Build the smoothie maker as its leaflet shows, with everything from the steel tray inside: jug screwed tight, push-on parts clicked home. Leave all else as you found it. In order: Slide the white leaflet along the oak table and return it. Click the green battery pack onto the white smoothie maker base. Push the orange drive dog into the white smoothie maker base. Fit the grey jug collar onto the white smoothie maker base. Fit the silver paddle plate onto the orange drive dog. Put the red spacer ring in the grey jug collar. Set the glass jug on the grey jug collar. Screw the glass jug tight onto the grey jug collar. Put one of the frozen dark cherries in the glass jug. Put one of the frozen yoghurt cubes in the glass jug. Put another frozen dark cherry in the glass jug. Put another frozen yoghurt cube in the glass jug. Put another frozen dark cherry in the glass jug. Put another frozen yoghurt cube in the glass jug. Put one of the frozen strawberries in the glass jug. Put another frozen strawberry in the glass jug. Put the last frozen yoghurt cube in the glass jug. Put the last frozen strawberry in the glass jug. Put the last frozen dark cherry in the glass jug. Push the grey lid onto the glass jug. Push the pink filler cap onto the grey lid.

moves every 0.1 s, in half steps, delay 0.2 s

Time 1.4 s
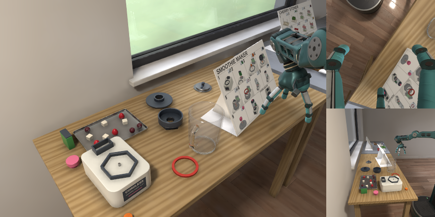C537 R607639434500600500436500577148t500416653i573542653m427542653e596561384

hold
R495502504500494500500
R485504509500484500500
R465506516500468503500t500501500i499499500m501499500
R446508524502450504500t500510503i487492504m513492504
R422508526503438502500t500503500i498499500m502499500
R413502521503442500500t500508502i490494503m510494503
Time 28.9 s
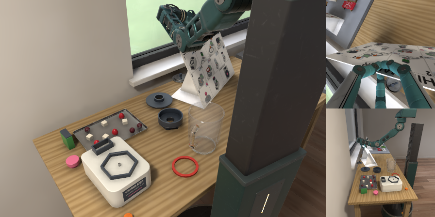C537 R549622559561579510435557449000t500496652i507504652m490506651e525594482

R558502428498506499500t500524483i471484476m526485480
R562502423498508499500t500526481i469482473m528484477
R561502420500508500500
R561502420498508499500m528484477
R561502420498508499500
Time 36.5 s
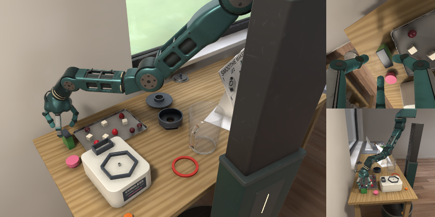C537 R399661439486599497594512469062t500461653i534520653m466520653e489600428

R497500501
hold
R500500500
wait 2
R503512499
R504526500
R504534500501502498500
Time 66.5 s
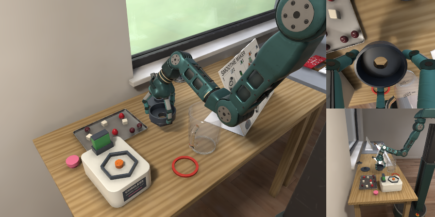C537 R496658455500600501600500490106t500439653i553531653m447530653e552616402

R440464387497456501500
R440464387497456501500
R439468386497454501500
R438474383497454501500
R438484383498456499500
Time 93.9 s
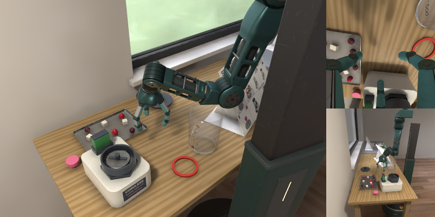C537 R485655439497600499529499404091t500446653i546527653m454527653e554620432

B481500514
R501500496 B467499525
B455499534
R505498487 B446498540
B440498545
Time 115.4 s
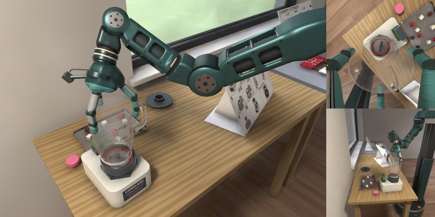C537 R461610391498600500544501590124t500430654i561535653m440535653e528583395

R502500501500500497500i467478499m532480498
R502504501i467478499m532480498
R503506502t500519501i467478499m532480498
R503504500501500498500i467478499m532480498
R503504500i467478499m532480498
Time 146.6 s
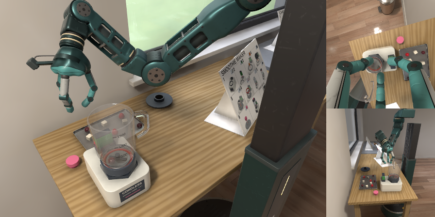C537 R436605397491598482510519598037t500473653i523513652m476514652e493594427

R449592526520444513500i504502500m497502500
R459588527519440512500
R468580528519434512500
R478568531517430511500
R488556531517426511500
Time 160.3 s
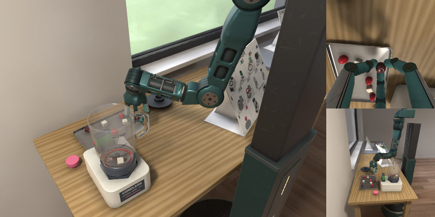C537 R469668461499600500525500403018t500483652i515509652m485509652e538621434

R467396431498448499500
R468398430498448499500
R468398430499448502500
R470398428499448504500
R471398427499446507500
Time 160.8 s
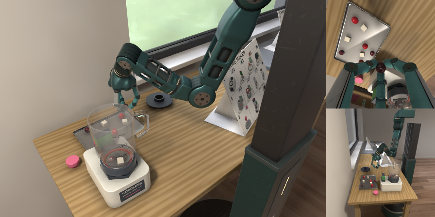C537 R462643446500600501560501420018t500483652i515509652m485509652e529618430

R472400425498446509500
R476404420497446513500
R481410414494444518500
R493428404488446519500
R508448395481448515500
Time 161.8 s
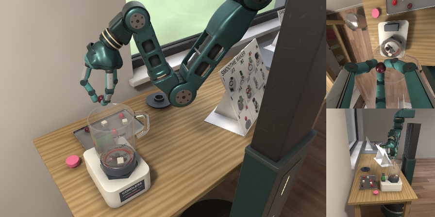C537 R455602399483596478598518501018t500483652i515509652m485509652e513609419

R504540495t500499500i501500500m499500500
R500526500t500499500i501501500m499501500
Rt500498500i502501500m498501500
Rt500498500i502501500m498501500
Rt500494500i505503500m495503500
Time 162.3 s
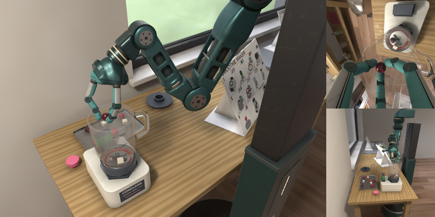C537 R459611390483591461597522509021t500482653i516509652m483510652e523615422

Rt500492500i506503500m494503500
Ri505503500
hold
Ri502501500
R499500502
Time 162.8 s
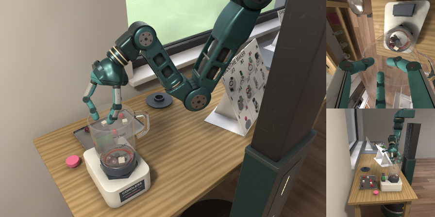C537 R458611390483591461597522508035t500474653i522513652m478513652e524615423

hold
hold
hold
hold
hold
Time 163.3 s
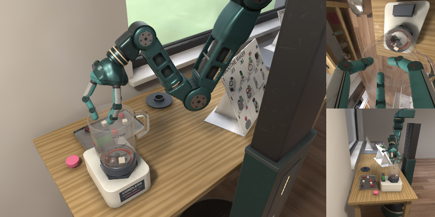C537 R458611390483591461597522508038t500473653i524514652m477514652e524615423

hold
R501484498
R500468503
R493456515504508498500
R487454536509520495500
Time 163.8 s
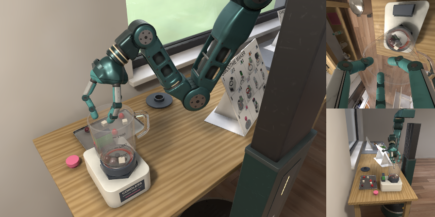C537 R458609390483591461597522508038t500473653i524514652m477514652e523615422

R477468568516538489500
R468490600518556486500t500497500i502501500m497501500
R469520615516568482500t500496500i504502500m496502500
R475546617513572480500
R484570609512574479500
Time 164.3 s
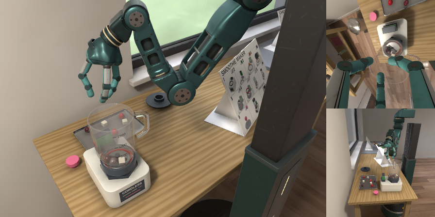C537 R454602404481595475598516485039t500472653i524514652m476514652e511609421

R492586598510574477500
R500598588509572479500
R502604585507572481500
R504608584505572484500
R504608584504572488500
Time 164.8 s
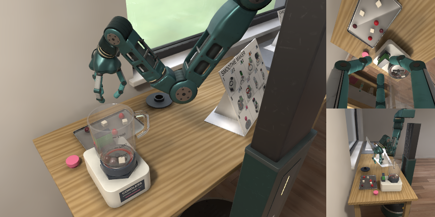C537 R450620431490599493570502428046t500469653i527516652m473516652e514611427

R508610582503570492500
R508608582502570494500
R510608581502570494500
R509604580502568497500
R509596573503562500500
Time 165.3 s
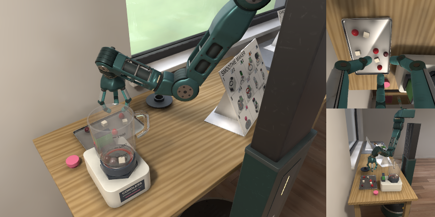C537 R452651455499600498506498400046t500469653i527516652m473516652e517613433

R508584565503556500500
R507560546503542500500
R505536529502526501500
R503516512
R500504503
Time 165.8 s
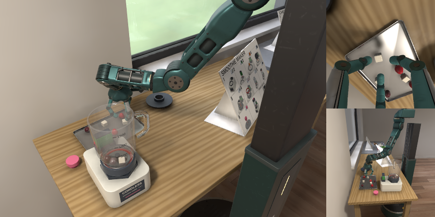C537 R454672471500600500459500409046t500469653i527516652m473516652e511609441

hold
hold
hold
R500512500
R500526500
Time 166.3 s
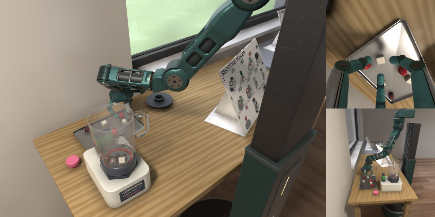C537 R455673472500600500456500410046t500469653i527516652m473516652e511608442

R501536498
R500538500t500503500i498499500m502499500
R500528500t500509500i493496500m507496500
R500514500t500513500i490494500m510494500
R500506500t500513500i490494500m510494500
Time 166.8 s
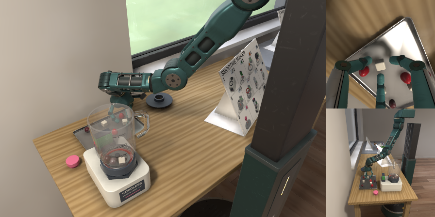C537 R455681472500600500457500410044t500470653i527515652m473515652e509607442

R500504500t500506500i491495500
Ri498499500m502499500
Rt500504497i495497497m505497497
Rt500508496i492495495m510494495
Rt500511495i488493493m513492493
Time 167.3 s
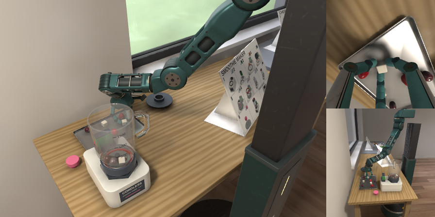C537 R455682472500600500456500410024t500481653i518510653m482511653e509607442

Rm512493494
hold
R500500500
R500492500
R501478498
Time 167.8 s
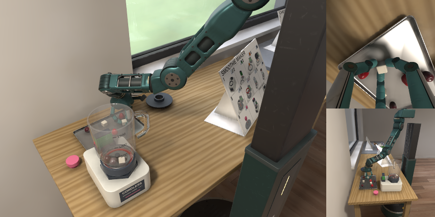C537 R454682472500600500456500410022t500482652i517510652m483510652e509607442

R501454496500498500500
R498432486500492500500
R494412465500476500500
R488402443500460497500
R486396426500448497500
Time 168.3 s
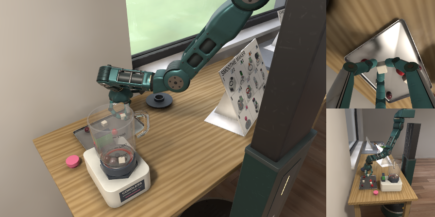C537 R454671470499600500460500408022t500482652i517510652m483510652e511609441

R485396418500442500500
R486400413500438500500
R486400413500436500500
R486400413502436501500
R487400412503438502500
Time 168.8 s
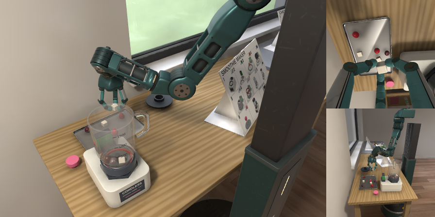C537 R451644450500600501509501400022t500482652i517510652m483510652e514611432

R489400410506438505500
R491402410507438508500i490493495m511492494
R497404406509440512500
R503408404511444516500
R517420397512450517500i490493495m511492494
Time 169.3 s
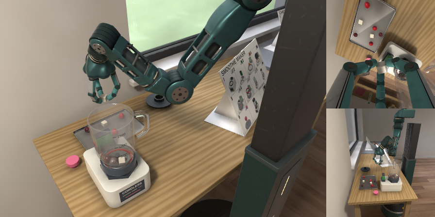C537 R448618427493600504561508421022t500482652i517510652m483510652e510608422

R530438392515456517500i490493495m511492494
R543466389518462522500i490493495m511492494
R549492391520468526500i490493495m511492494
R541520418517478523500i490493495m511492494
R528536448511486519500t500508497i492495497m508494496
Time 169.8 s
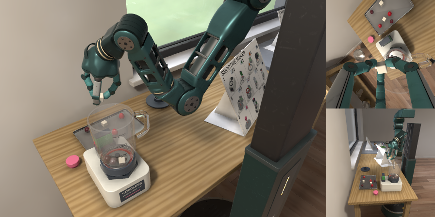C537 R452602402475596511583527452022t500482652i517510652m483510652e513606405

R512544479505492509500t500503499i497498499m503498499
R501540496t500499500i501500500m499500500
R498526503t500499500m499501500
Rt500498500i501501500m498501500
R501502498t500498500i502501500m498501500
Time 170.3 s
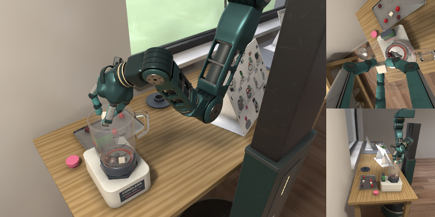C537 R458610390461590517584543465025t500481653i518511652m482511652e529613404

R501500498t500493500i505503500m495503500
Ri505503500
Ri503502500m497502500
hold
hold
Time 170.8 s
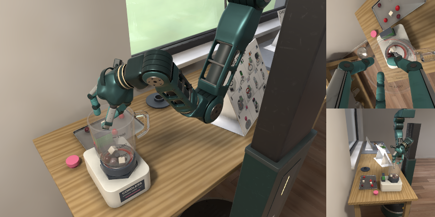C537 R458611390461591516584542465037t500474653i523513652m477513652e529614405

hold
R500484500
R499468502
R489456511497502498500
R475456526493504492500
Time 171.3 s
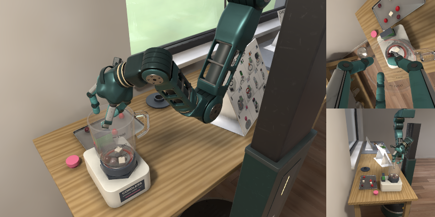C537 R458609390461591516584542465038t500473653i523514652m476514652e529614405

R451468553488506483500
R433490577486508476500t500498499i502501500m498501500
R423518592486506476500t500497499i503502500m497502500
R427542595487504477500t500497500
R437568591492502481500
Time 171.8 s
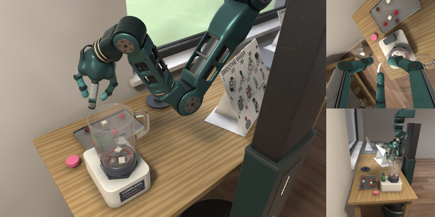C537 R450602400472595511586530459038t500473653i524514652m476514652e514606405

R448586584495498486500
R456598577497496490500
R458602574499496492500
R459606572499496494500
R461608573500494497500
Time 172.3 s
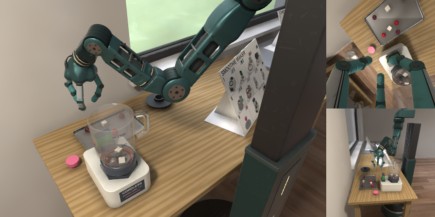C537 R433622425489599504590511457045t500470653i526515652m473515653e507606422

R462606572500494503500
R462606572501494506500
R465606571501494508500
R466604570503492510500
R470598565501494511500
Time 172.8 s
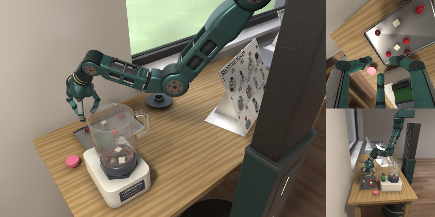C537 R422650444491600503592509461045t500470653i527515652m473515653e508607432

R474584556501494511500
R482560539503496510500
R490536523502498507500
R495516509501498506500
R499506502
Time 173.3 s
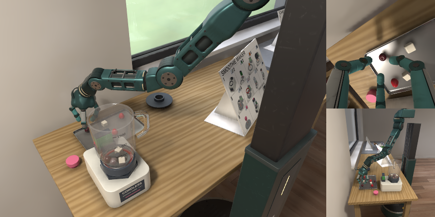C537 R415671459484599503592516465045t500470653i527515652m473515653e505605439

hold
hold
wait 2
R501500498
R502500497
hold
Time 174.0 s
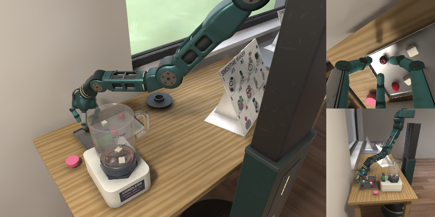C537 R415672459483598503592517466045t500470653i527515652m473515653e505604440

hold
hold
R500514500501500498500t500506500i496498500m504497500
R500526500
R500530500t500506500i496498500m504497500
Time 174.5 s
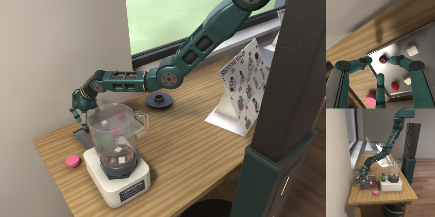C537 R415672459483598503592517466045t500470653i527515652m473515653e505605440

R499526502t500504500i496498500m505497500
R500518503i496498500
R502512501t500504499i496498499m504498499
R502506497t500501500i499499500m501499500
R504506495i499499500
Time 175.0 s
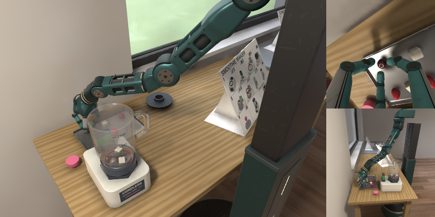C537 R415678459483599504593517466032t500477653i522513652m479512653e503602440

R502512497
R501516498t500503500i498499500m502499500
R500510500t500505500i496498500m504497500
R499506502t500505500i496498500
Rt500505500i496498500m505497500
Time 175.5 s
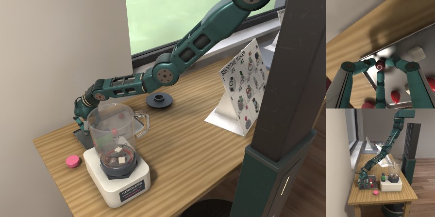C537 R416681458483599504593517466027t500479653i519511652m481511653e502602440

Rt500502499i499499500m502499499
Rt500505497i494497497m507496496
Rt500509495i489494494m512493493
Ri488493493
Ri489494494m512493494
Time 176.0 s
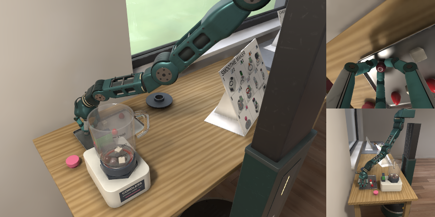C537 R416682458483598504593517466019t500483653i516509652m484509653e501601440

R503500500
R503494500
R500484500
R500462497
R503440492500500497500
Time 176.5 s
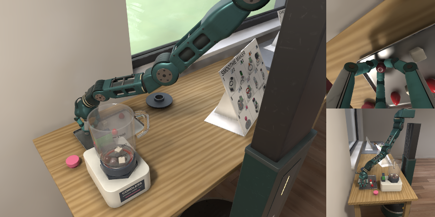C537 R416682458483599504593517466018t500484652i515509651m485509652e502602440

R511416476499498489500
R519400456498496483500
R527392440498496483500
R534392430497494485500
R536392424497494488500
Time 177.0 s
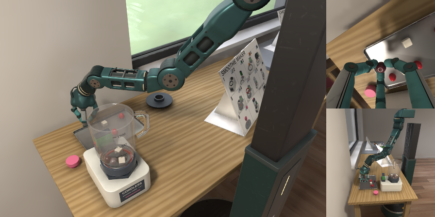C537 R418664454489599503594511467018t500484652i515509651m485509652e506606437

R537394423499494489500
R539394424499494492500
R540394422498494496500
R541394421498492499500
R542396419500492500500
